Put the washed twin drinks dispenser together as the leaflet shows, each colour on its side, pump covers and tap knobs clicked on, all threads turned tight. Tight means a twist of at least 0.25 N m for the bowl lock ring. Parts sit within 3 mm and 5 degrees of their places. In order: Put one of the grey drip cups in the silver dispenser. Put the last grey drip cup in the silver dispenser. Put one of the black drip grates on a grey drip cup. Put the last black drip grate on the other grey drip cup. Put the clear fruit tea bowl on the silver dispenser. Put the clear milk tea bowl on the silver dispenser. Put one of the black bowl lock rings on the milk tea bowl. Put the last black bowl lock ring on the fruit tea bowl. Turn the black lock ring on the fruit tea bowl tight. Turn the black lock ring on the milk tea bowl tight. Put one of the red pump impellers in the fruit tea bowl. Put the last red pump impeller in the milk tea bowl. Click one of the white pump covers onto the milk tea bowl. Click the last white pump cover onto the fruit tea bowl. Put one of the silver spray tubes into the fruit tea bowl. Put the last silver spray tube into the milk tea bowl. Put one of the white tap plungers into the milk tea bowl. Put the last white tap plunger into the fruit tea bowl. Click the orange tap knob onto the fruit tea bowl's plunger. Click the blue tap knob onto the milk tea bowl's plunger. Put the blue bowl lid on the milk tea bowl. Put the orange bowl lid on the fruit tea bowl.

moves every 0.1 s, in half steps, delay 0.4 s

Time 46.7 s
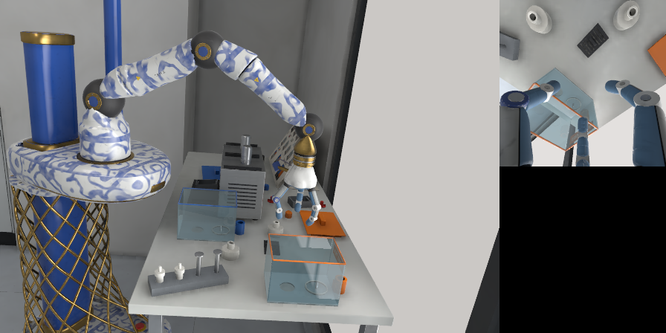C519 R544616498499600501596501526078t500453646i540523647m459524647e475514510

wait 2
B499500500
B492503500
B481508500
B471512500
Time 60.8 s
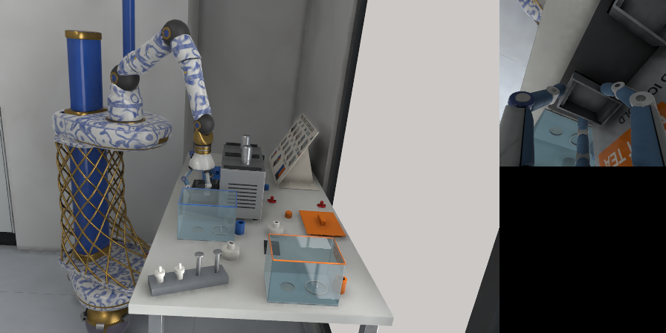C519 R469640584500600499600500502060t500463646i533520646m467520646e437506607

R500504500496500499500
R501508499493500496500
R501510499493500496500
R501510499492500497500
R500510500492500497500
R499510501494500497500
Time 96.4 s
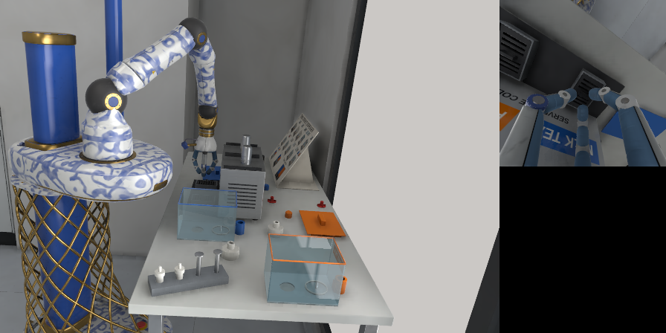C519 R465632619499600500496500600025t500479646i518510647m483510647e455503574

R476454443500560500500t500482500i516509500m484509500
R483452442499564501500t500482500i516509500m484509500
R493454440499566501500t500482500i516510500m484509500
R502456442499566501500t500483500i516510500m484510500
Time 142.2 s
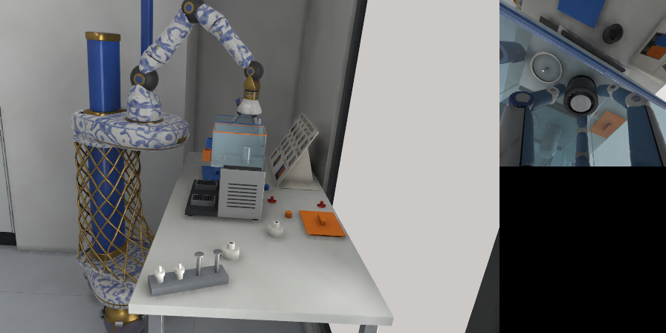C519 R507594623498600501600502503054t500464646i529517646m470516646e447483645

R500434500
R500414500i501500500
R500410500m500501500
R500426500
R501450499
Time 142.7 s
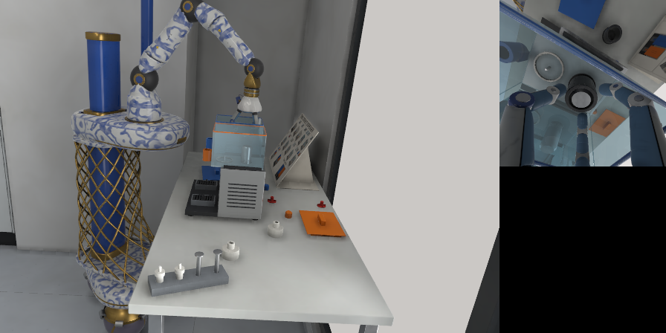C519 R507588623498600501600501503058t500463646i532518646m468518646e443481646

R501476499
hold
hold
R499500501
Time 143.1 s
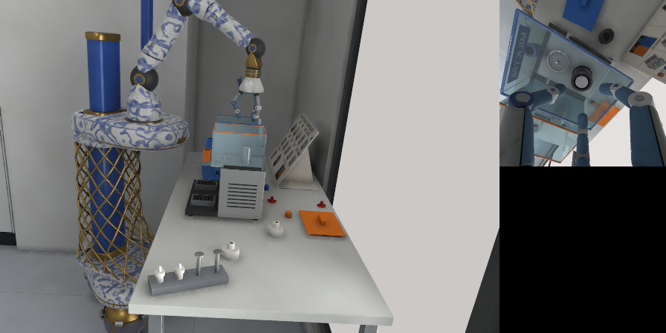C519 R507571623499600501600501503058t500463646i532518646m468519646e437477647

hold
hold
hold
R504496507t500493500i505504500m494503500
R510492519t500488500i510506500m489506500
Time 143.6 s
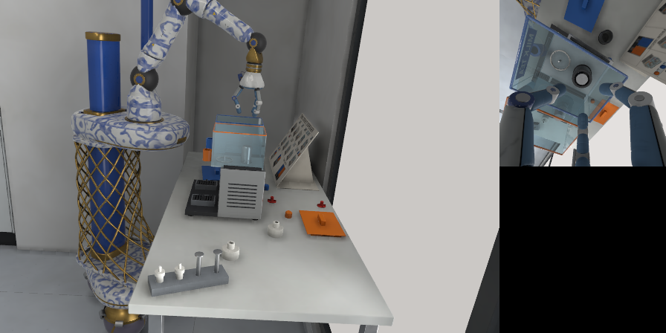C519 R507569623498600501600502503058t500463646i532518646m468519646e437477647

R519490540500496500500t500484500i514508500m486508500
R530490560499494499500t500483500i516509500m484509500
R540496581499492499500t500487500i512507500m488507500
R545510593500488500500
R541536588500484500500
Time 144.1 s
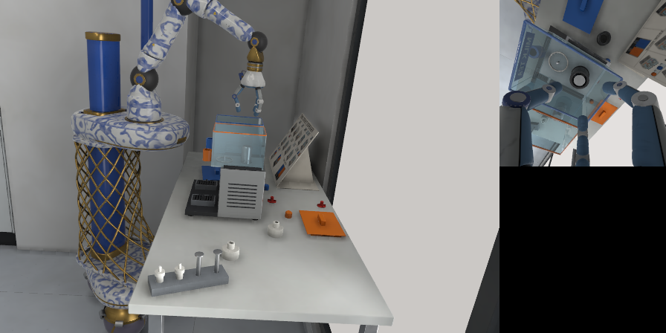C519 R509568627498600501600502504080t500451646i541524646m459524646e437477648

R533560580501482499500
R517584564501482499500
R505602545500482497500
R495612532500482497500
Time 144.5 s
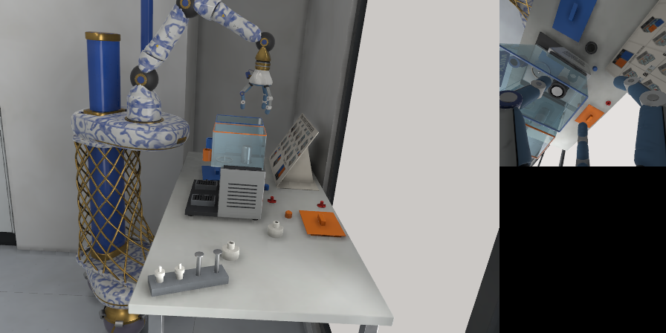C519 R518571645498600500599502512106t500439646i552530647m447530647e443480654

R488616525501484499500
R483616519501486499500
R480612517500488497500
R479600512500490497500
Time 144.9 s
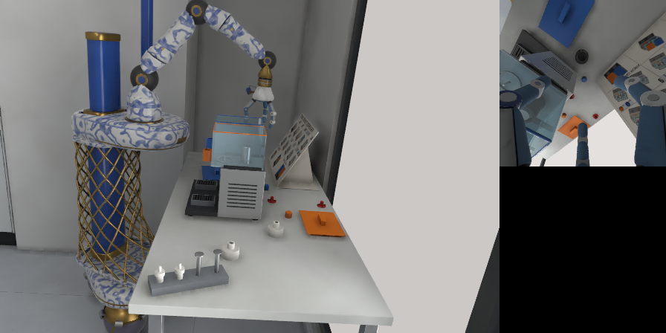C519 R520592657499600499597501526106t500439646i553530647m447531646e452486657

R481584507501492499500e531536509
R486564503e525530509
R490542501500498500500e515520505
R494520500e508510500
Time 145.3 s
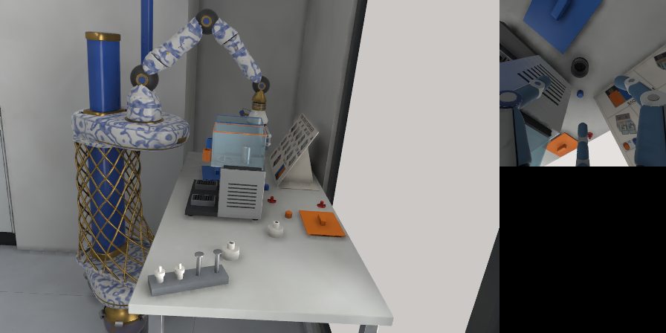C519 R516616661500600500594500535106t500439646i553530647m447531646e460494658

R497510500e503504500
hold
hold
hold
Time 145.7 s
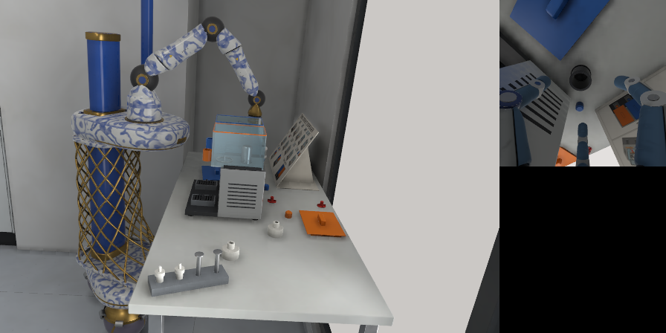C519 R514626661500600500593500537106t500439646i553530647m447531646e465499659

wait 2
R500510500t500508500i495497500m505497500
R497524500t500514500i490494500m510494500
R496546499i489494500m511494500
R497562497499498499500i489494500m511494500
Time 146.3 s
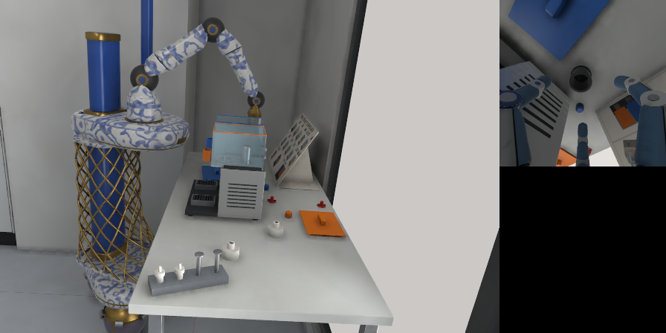C519 R514627661500600500593500537106t500439646i553530647m447531646e465500659

R497560497i490494500m510494500
R499548499t500503500i490494500m510494500
R499532499t500508500i490494500m510494500
R499518499t500511500i490494500m510494500
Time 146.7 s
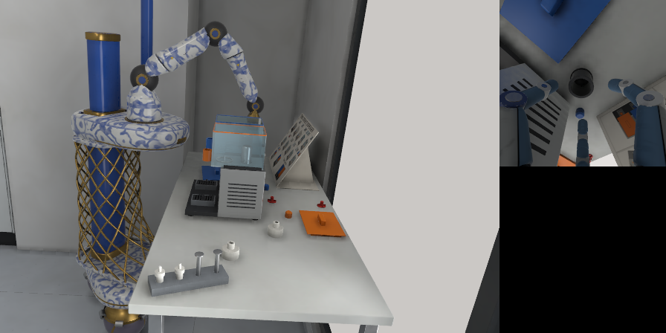C519 R514636661500600500593500537081t500452646i542524647m458524646e469506659

R500506500t500511500i496497500m505497500
Rt500511500i496498500m504497500
Rt500501500i496498499m504498499
Rt500507498i486492496m513492496
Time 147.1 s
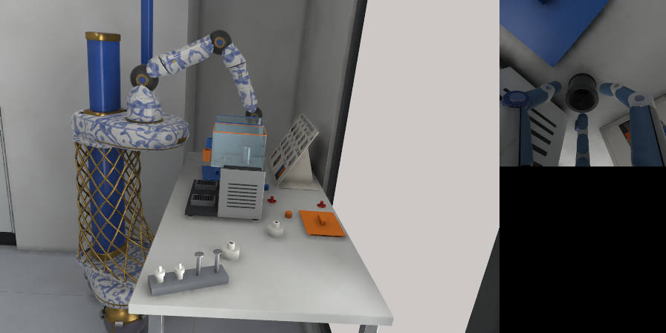C519 R513644661500600500593500537057t500459646i530517647m470517647e472511659

Rt500514495i477487490m523487490
Rt500521492i473485486m527485486
hold
hold
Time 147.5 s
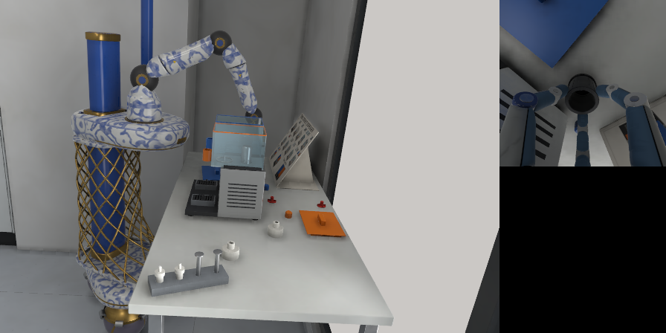C519 R513644661500600500593500537047t500466646i526514646m474515646e472511659

R500498500
R500494500
R500482500
R500468500
R499446499500502500500
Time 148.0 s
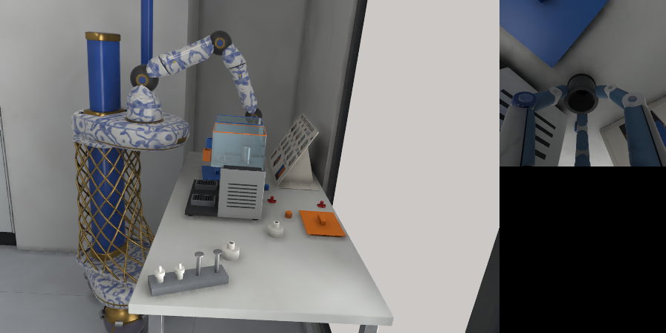C519 R513644661500600500593500537044t500467646i525514646m475514646e472511659

R497424500
R497402500500502500500
R497388497501504501500
R497382497501504501500
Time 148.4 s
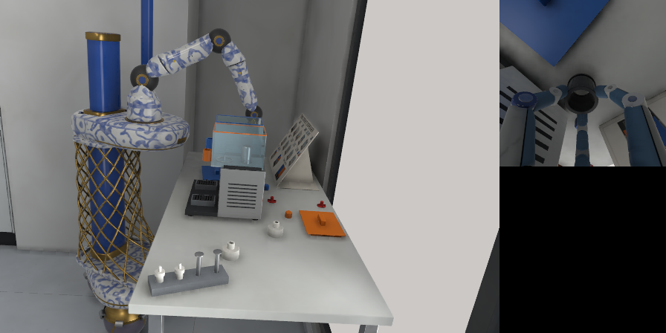C519 R513639661501600500593500537044t500467646i525514646m475514646e469506659

R497378497499504501500
R496376496499506501500
R496376496501506501500
R496378493501506501500
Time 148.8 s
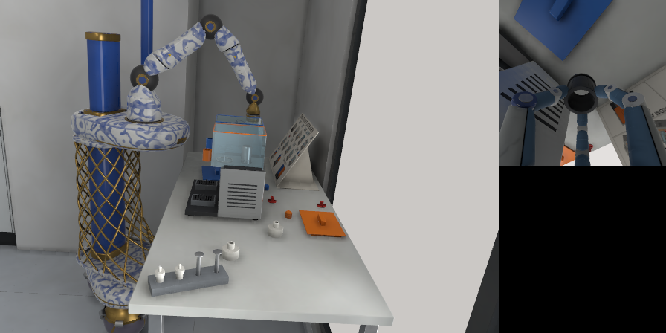C519 R513617660501600500594499535044t500467646i525514646m475514646e457491658

R496376490499506501500
R496380482499508501500
R496388470500508503500
R497400448500510503500
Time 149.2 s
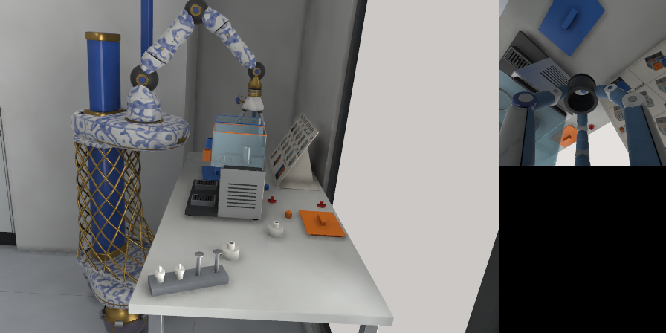C519 R512590659501600500595499532044t500467646i525514646m475514646e443480657

R496420426500510500500
R496448404500510500500i475485487m525485487
R496470390499512501500
R496488378499512501500
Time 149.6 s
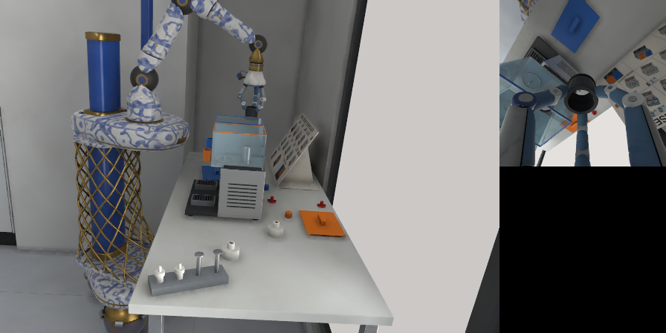C519 R510565654500600500597500526044t500467646i525514646m475514646e433475655

R497500375499512501500
R497504375499512501500
R495506377499510501500
R494508378499510499500
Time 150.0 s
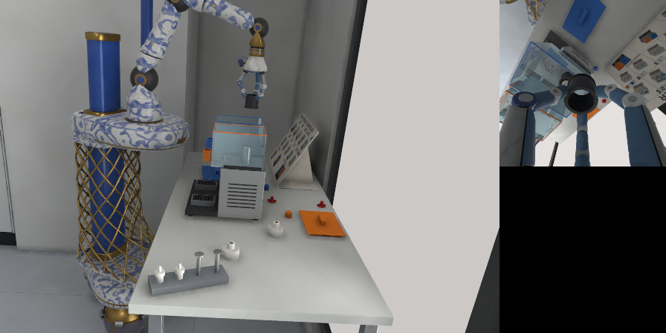C519 R509555633500600499598500518044t500467646i525513646m475514646e433475649

R495510385499510499500
R497514402499510499500e532526464
R497520425
R498524455497504500500
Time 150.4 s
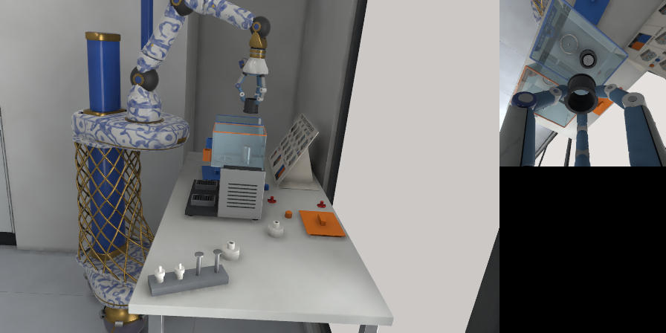C519 R509556606499600500600501510044t500467646i525513646m475514646e439479640

R498522477
R500516492
R500508497500500500500
hold
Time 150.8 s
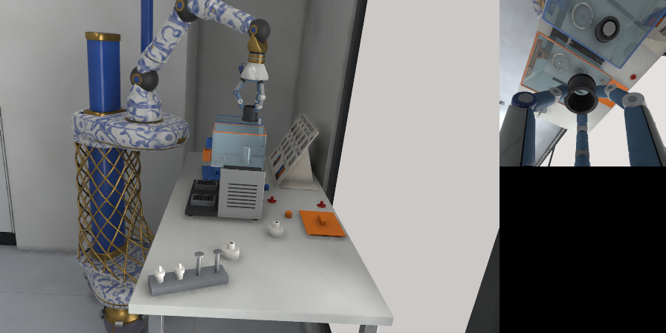C519 R508560586499600500600501504044t500467646i525513646m475514646e444484633

hold
hold
Ri475484486
hold
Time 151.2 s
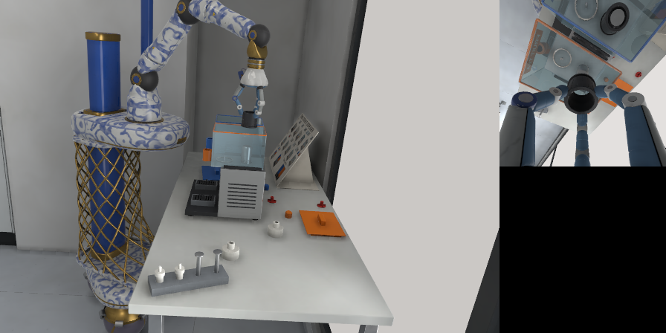C519 R508563584499600499600501503044t500467646i525513646m475514646e445485632

hold
R499506501
R500514500
R501534501
R500554500499502499500
R500564500
R499560501
